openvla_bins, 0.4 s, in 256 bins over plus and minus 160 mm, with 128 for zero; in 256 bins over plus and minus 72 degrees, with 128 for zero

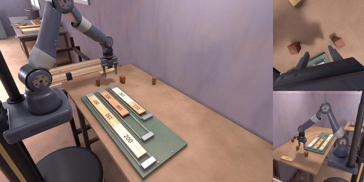R -183 -122 1104, 3 83 55, 91 -25 32, 68. Base. Camera 590, 2 -84 -54

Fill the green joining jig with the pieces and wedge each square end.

114 102 167 128 81 99 157 128 128 128
